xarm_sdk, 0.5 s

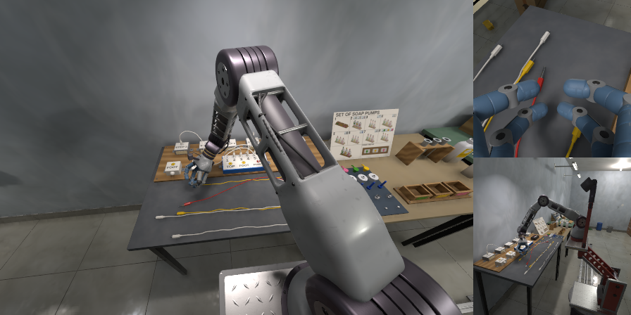R 687 349 94, -41 59 -69, 86 50 -8, 22, tips 18 -19 131, 18 19 130, -18 13 146, -18 -13 146. Base. Head -6 45. Camera 231 182 692, 71 -7 -70, -10 -100 0
arm.set_servo_cartesian([686.5, 349.0, 94.1, -173.6, -45.9, 115.8])
arm.set_gripper_position(150)
arm.move_thumb(18.4, -19.1, 130.8)
arm.move_index(18.4, 19.2, 130.4)
arm.move_middle(-18.4, 13.4, 146.5)
arm.move_ring(-18.4, -13.3, 146.1)
base.move(0.0, 0.0, 0.0)
head.move(-5.7, 44.7)

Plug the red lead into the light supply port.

arm.set_servo_cartesian([643.1, 345.9, 78.0, -178.7, -59.4, 105.4])
arm.set_gripper_position(151)
arm.move_thumb(18.4, -19.3, 130.8)
arm.move_index(18.4, 19.6, 130.5)
arm.move_middle(-18.4, 13.3, 146.3)
arm.move_ring(-18.4, -13.7, 146.1)
head.move(-5.8, 44.7)
